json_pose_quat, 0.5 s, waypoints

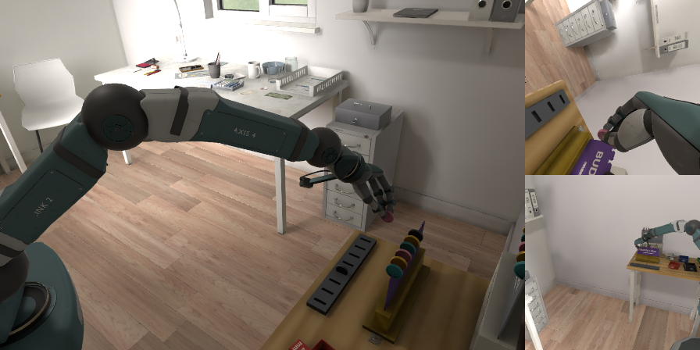R 765 -246 162, 17 -51 -84, 96 29 1, 1, tips 15 38 124, 20 54 125, 4 55 125. Base. Camera 193 -616 659, 48 70 -52, 80 -59 -5
{"arm": {"position": [0.765, -0.246, 0.162], "rotation": [0.228, 0.574, 0.770, -0.161], "gripper": 0.001, "thumb": [0.015, 0.038, 0.124], "index": [0.020, 0.054, 0.125], "middle": [0.004, 0.055, 0.125]}, "base": [0.000, 0.000, 0.000]}

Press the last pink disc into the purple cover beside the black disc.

{"arm": {"position": [0.776, -0.312, 0.185], "rotation": [0.283, 0.559, 0.755, -0.195], "gripper": 0.000, "thumb": [0.017, 0.050, 0.120], "index": [0.020, 0.047, 0.123], "middle": [0.004, 0.052, 0.124]}}
